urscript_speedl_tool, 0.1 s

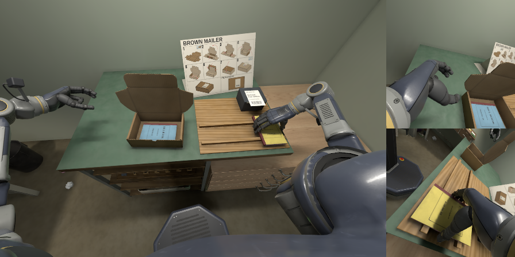R 366 570 396, 0 100 0, -100 0 -7, 96, tips 15 -17 121, 21 111 122, 4 108 124, -13 109 121, -28 104 102. L -412 407 429, 79 57 23, 28 0 -96, 58, tips 15 -10 124, 24 -83 125, 6 -83 125, -10 -40 66, -22 -39 60. Base. Head -14 54. Camera 1419, 0 81 58, 100 0 0

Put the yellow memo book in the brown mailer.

speedl(in_tool([0.000, 0.000, 0.000, 0.00, 0.00, 0.00]), a=5) # right
rq_move(0) # right
set_thumb([0.000, 0.000, 0.000]) # right
set_index([0.000, -0.028, 0.011]) # right
set_middle([0.000, -0.015, 0.004]) # right
set_ring([0.000, -0.013, 0.004]) # right
set_little([0.000, 0.000, 0.000]) # right
speedl(in_tool([0.000, 0.000, 0.000, 0.00, 0.00, 0.00]), a=5) # left
rq_move(103) # left
set_thumb([0.000, 0.000, 0.000]) # left
set_index([0.000, 0.000, 0.000]) # left
set_middle([0.000, 0.000, 0.000]) # left
set_ring([0.000, 0.000, 0.000]) # left
set_little([0.000, 0.000, 0.000]) # left
set_base([0.000, 0.000, 0.00])
set_head([0.00, 0.00])
